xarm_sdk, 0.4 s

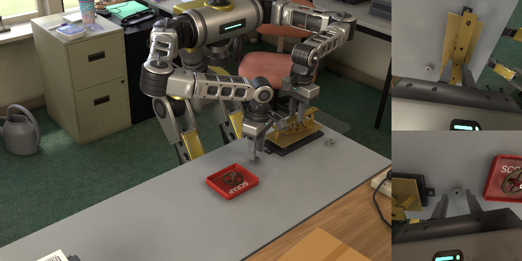R 431 -177 817, 0 1 -100, 31 -95 -1, 42. L 421 3 870, 0 0 -100, -100 0 0, 22. Base. Camera 1232 -1039 1634, -66 52 -54, 62 79 0
right.set_servo_cartesian([430.7, -177.1, 817.1, -179.7, -0.1, 18.0])
right.set_gripper_position(325)
left.set_servo_cartesian([420.7, 3.2, 870.4, -180.0, 0.1, -89.8])
left.set_gripper_position(168)
base.move(0.0, 0.0, 0.0)

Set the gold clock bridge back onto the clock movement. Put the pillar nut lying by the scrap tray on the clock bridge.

right.set_servo_cartesian([430.6, -177.1, 817.2, -179.7, -0.1, 18.0])
left.set_servo_cartesian([420.6, 3.2, 861.4, -179.9, 0.1, -89.8])
left.set_gripper_position(1)
